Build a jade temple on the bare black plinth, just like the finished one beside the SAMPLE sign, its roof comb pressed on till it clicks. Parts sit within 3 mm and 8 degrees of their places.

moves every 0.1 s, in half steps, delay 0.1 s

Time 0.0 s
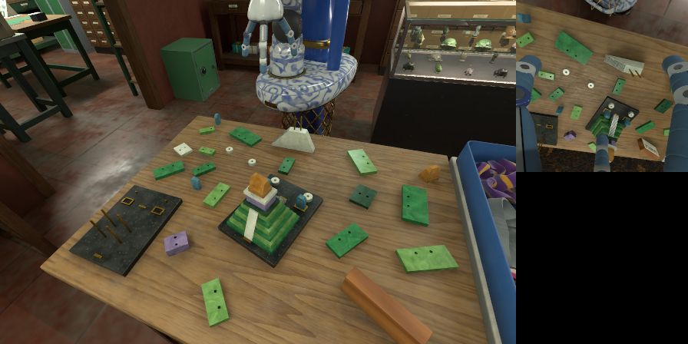C543 R501558428499600499578500438142t500418647i571541647m429541647e521476505

hold
R500494500
R500480500e500482500
R500462500e500464500
R500452500e500454500
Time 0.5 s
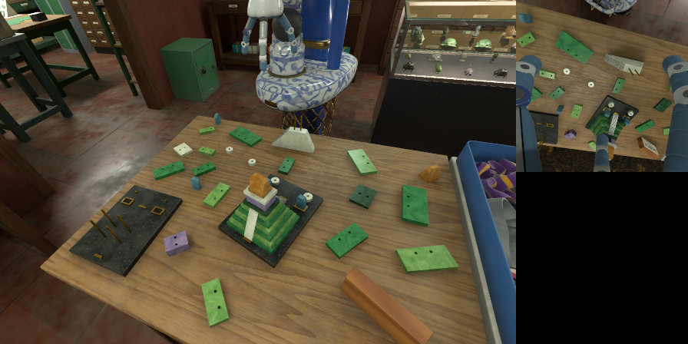C543 R501555428499600499578500438142t500418647i571541647m429541647e521475505

R500450500e499456502
R500452500e500456500
R500464500e501456498
R500480500e499468497
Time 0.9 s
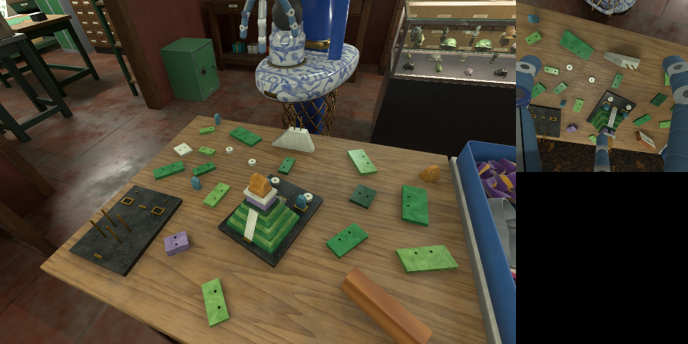C543 R501545428499600499578500438142t500418647i571541647m429541647e521465506

hold
R500500500
hold
hold
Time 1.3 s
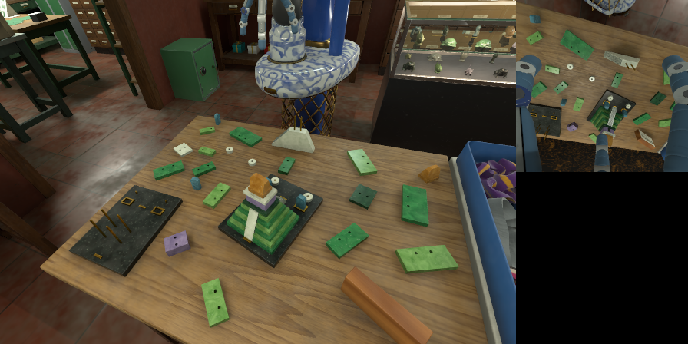C543 R501543428500600499578500438142t500418647i571541647m429541647e520461505

R501494498500504500500
R504492497500510500500t500503500i498499500m502499500
R511510492500522500500t500508500i493496500m507496500
R519534485500536500500t500512500i490494500m510494500
R527560477500552500500t500510500i491495500m509495500
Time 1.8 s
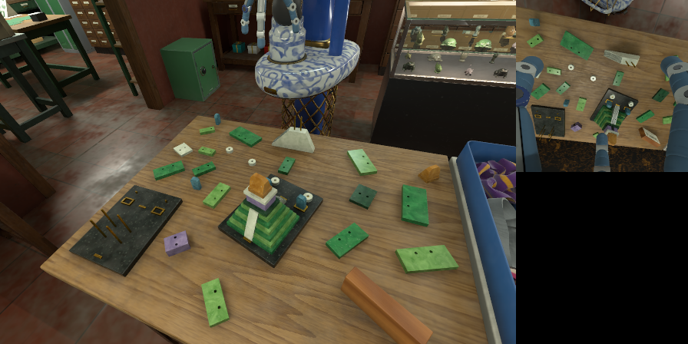C543 R502543427499600499573500431141t500422647i568539647m432539647e520461504

R534578472500564500500t500508500i491495500m509495500
R536590471500572500500t500506500i491495500m509495500
R535592468500572500500t500505500i491495500m509495500
R537598469498574499500t500506500i491495500m509495500
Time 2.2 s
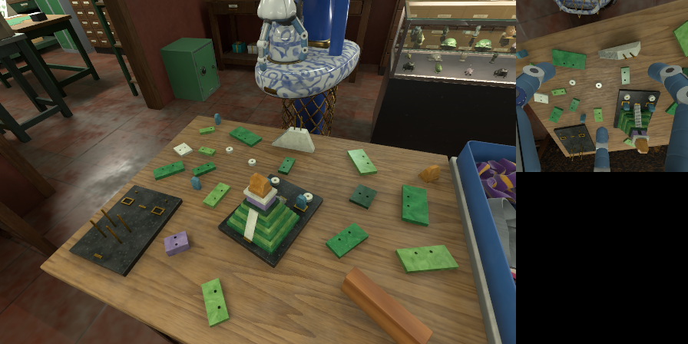C543 R509559422499600500537500407114t500434647i556532647m444532647e519463495

R537598469498574499500t500507500i491495500m509495500
R533592474498568499500t500507500i491494500m509494500
R527584475498560499500t500508500i491494500m509494500
R520564481497542501500t500508500i491495500m509495500
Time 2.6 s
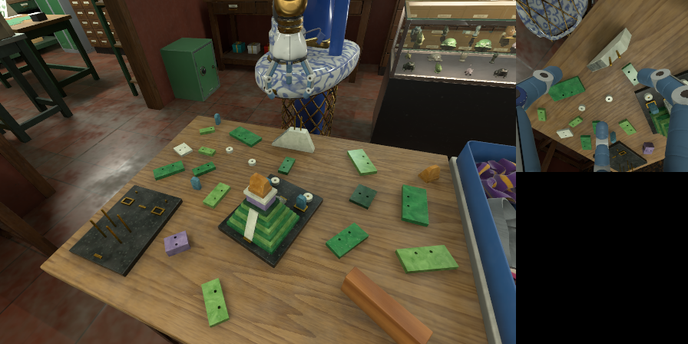C543 R516579415500600501485501401092t500442647i545526647m455526647e519467480

R514544489497526501500t500508500i496498500m504498500
R506520496498512499500t500508500i496498500m504498500
R503506499t500501500i499499500m501499500
Rt500508499i487492497m513492497
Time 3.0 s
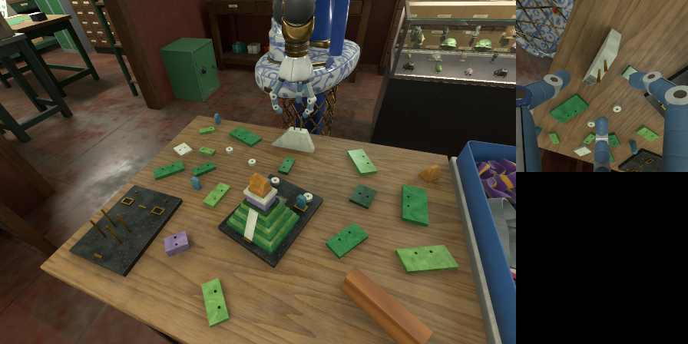C543 R520589413500600500464500407074t500452647i538522647m462522647e520471472

R500500500500500500500t500502500i499500500m501500500
R498502499t500502500i500500499m500501500
R499518497t500502500i505503501m495503501
R500538496t500502500
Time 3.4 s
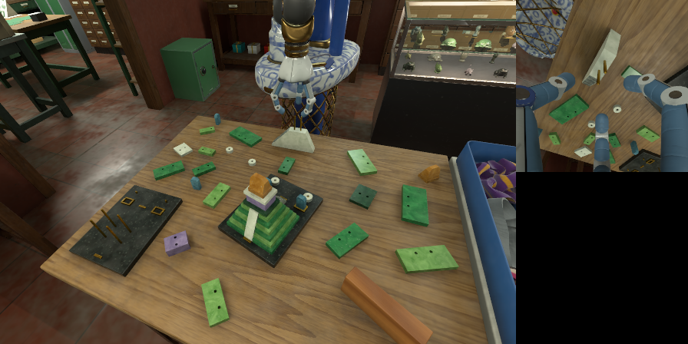C543 R520590412500600500463500407065t500456647i533519646m467519647e520471471

R502560496
R502572496
R501570498
R500560500
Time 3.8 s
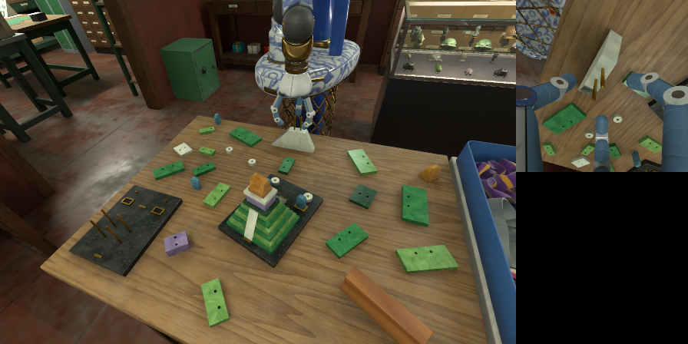C543 R520601411500600500463500407067t500458647i536520647m464520647e520476463

R499546502
R499536502
R499526502
R500518500499500502500t500503500i497499500m503499500
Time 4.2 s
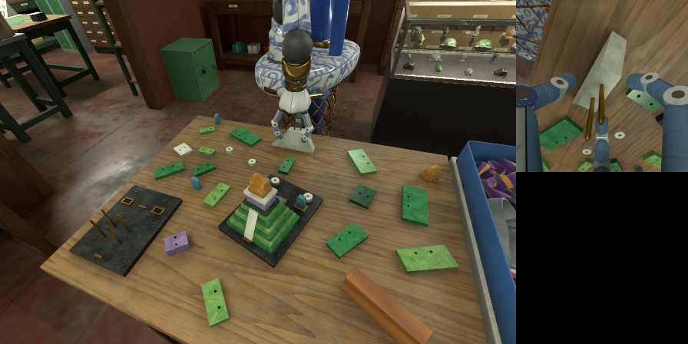C543 R520612411500600500463500407067t500458647i536520647m464520647e519481456

R500508500t500505500i495497500m505497500
R500502500t500505500
Rt500506500i495497500m505497500
Rt500506500i495497500m505497500
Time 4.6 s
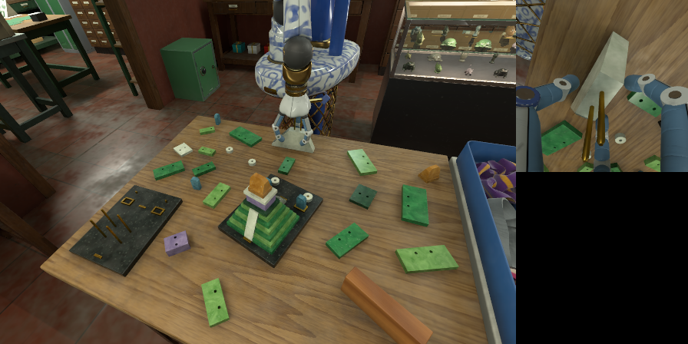C543 R520614411500600500463500407058t500462647i532518647m468518647e520483455

Rt500506500i495497500m505497500
Rt500506500i495497500m505497500
Rt500506500i495497500m505497500
Rt500506500i495497500m505497500
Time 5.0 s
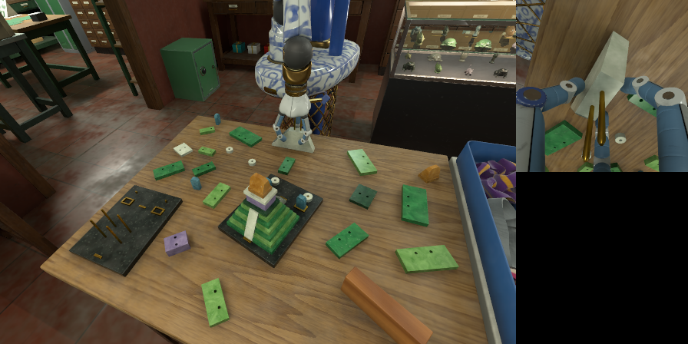C543 R520614411500600500463500407045t500470647i526515647m474515647e520483455

Rt500500499i495497500m505497500
Ri495497500m505497500
Ri495497500m505497500
Ri495497500m505497500
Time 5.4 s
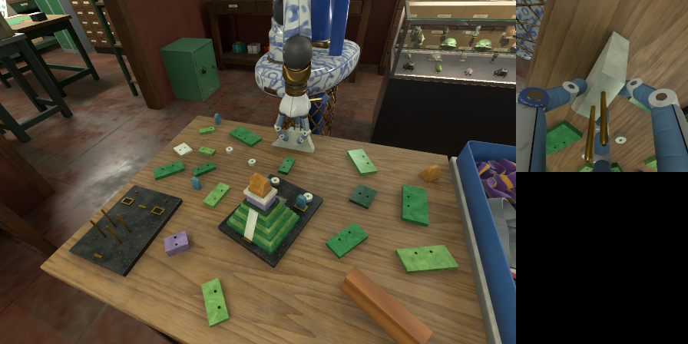C543 R520614411500600500463500407035t500471647i520512647m480512647e520483455

Rt500500501i495497500m505497500
Rt500500501i495497500m505497500
Ri495497500m505497500
Rt500500499i495497499m505497499
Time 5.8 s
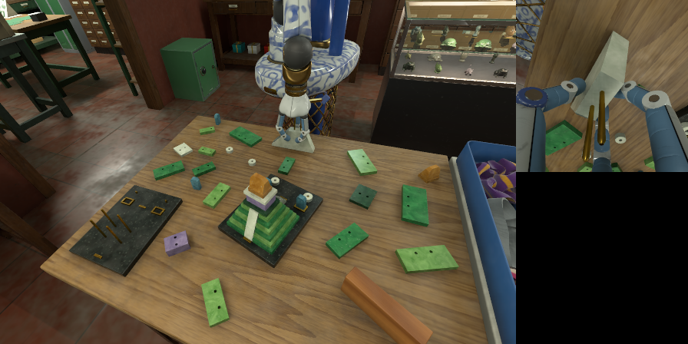C543 R520614411499600500463500407027t500470647i515509647m485509647e520483455

Ri494496499m500500499
Ri494496499
hold
Ri495496499
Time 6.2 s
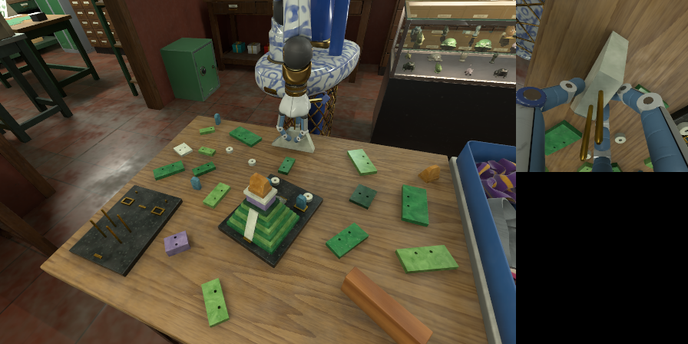C543 R520614411499600500463500407023t500469646i510507647m487508647e520483455

Ri494495499
Rt500503499i496496497m503498498
Rt500508498i490493493m509494495
Rt500513496i486490489m514491492
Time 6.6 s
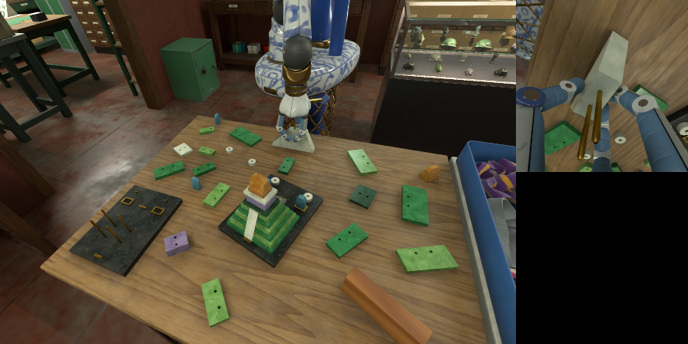C543 R520614411500600500463500407021t500469646i507506648m487508646e520483455

Rt500514495i486489489m513492492
Ri488489491m510493494
Rt500514495
hold
R500496500
R500494500
R500492500
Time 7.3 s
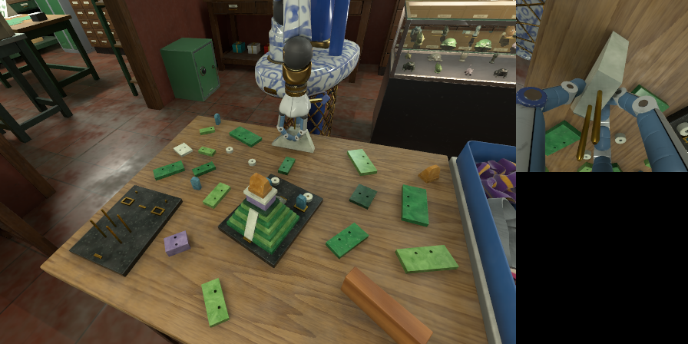C543 R520614411500600500463500407015t500471646i504505645m492506644e520483455

R500488500i489488491m511493493
R499480502
R499476502500502500500
R500468500501508498500
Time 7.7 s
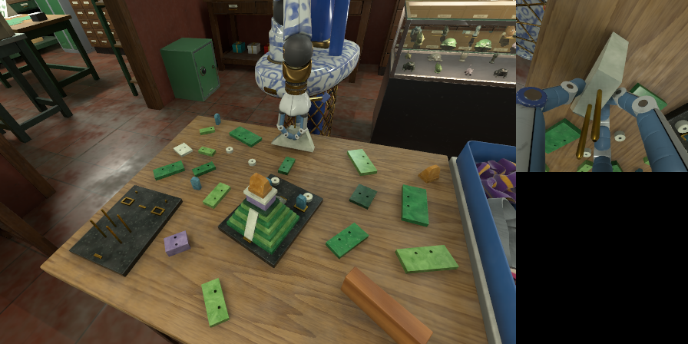C543 R520612411499600500463500407015t500470646i504505645m492505644e520482456

R501464498501514498500
R499458497500522500500t500513495i487490490
R499458497500526500500
R498462499502532501500
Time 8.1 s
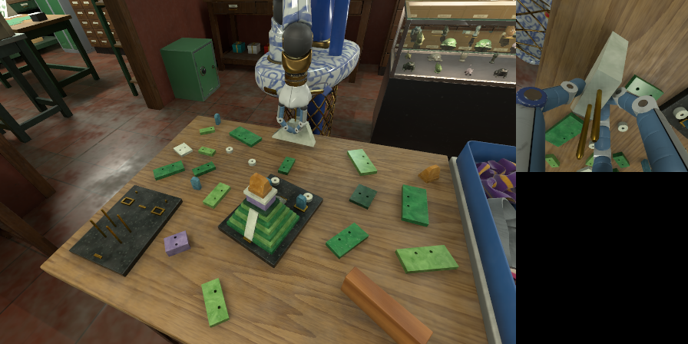C543 R520606411500600500454500411015t500470646i504505645m492505644e520478460

R499466497502538501500
R499468497500540500500
R497468496500540500500
R497472496500540500500
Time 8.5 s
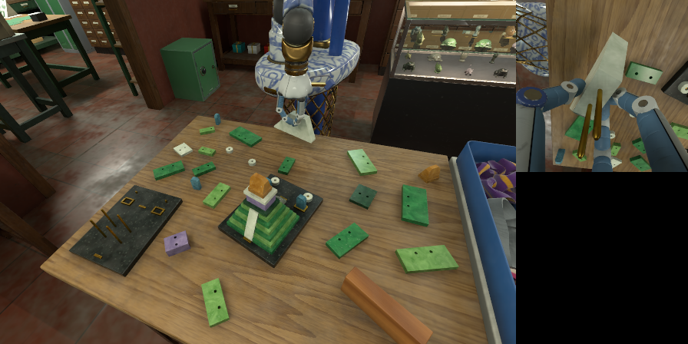C543 R519599411500600500433500426015t500470646i504505645m492505644e523475464

R499474497500540500500
R498478499500538500500
R498480499500534500500
R499486497500528500500
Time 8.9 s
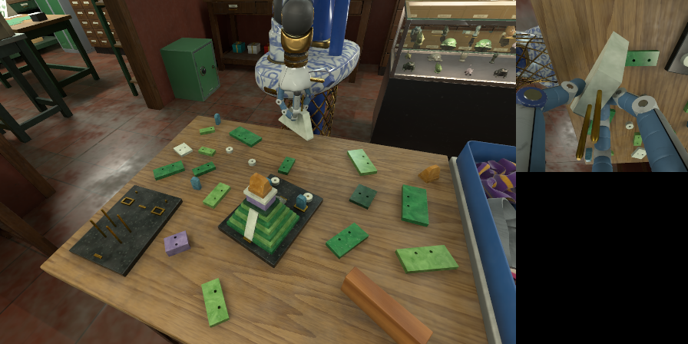C543 R519594410500600500414500448015t500470646i504505645m492505644e524474467

R499490497500522500500
R498494499502516501500
R498498499500512500500
hold
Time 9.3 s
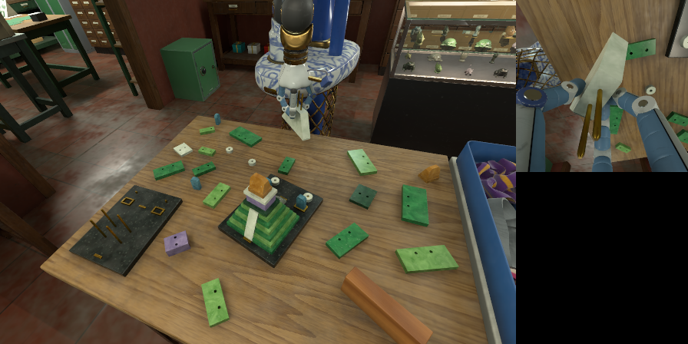C543 R519593410500600500407500464015t500470646i504505645m492505644e526473468

hold
hold
B501501501
B506502504
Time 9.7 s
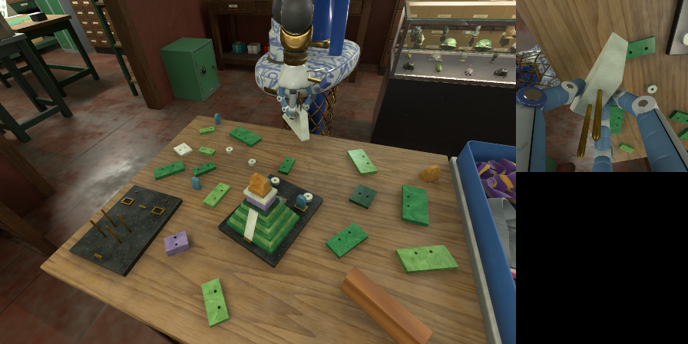C543 R519593409500600500406500466015t500470646i504505645m492505644e526473467

B513504508
B520507512
B525510516
B531512519
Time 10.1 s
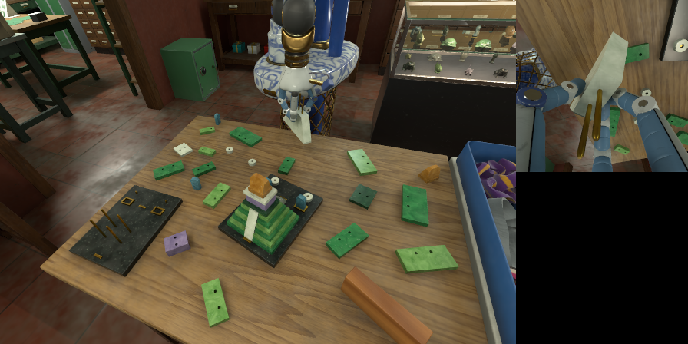C543 R519593404500600500407500464015t500470646i504505645m492505644e525473462

B536514522
B540516525
B544517528
R502496501 B545517529
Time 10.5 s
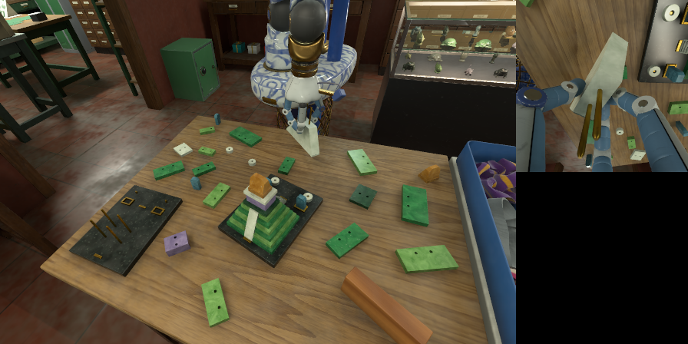C543 R522593389500600500409500458015t500470646i504505645m492505644e525473447

B547518530
B547519530
B547518529
B545517528
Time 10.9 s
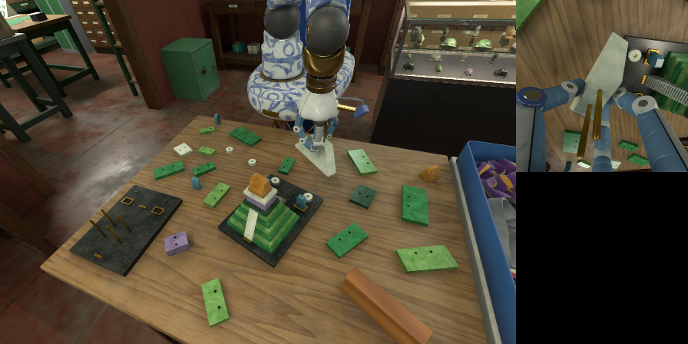C543 R528593368500600500413500451015t500470646i504505645m492505644e525473427

B542516526
B538515523
B534513521
B528511518
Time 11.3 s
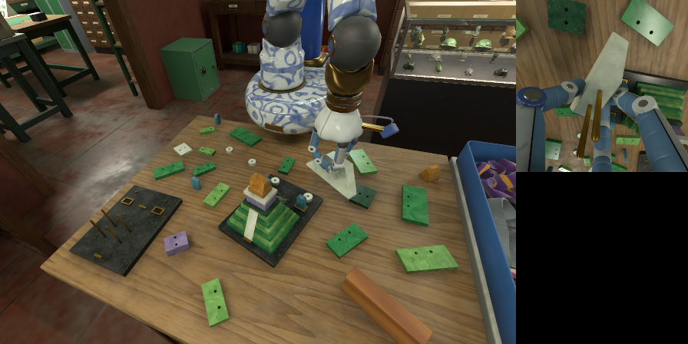C543 R535593351500600500417500444015t500470646i504505645m492505644e527473408

B522508514
B516506510
B509503506
hold
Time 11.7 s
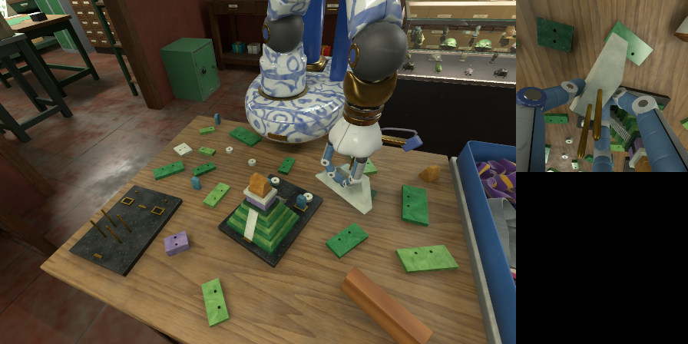C543 R539593341500600500420500441015t500470646i504505645m492505644e529473398

Ri488489490
hold
hold
R498488499
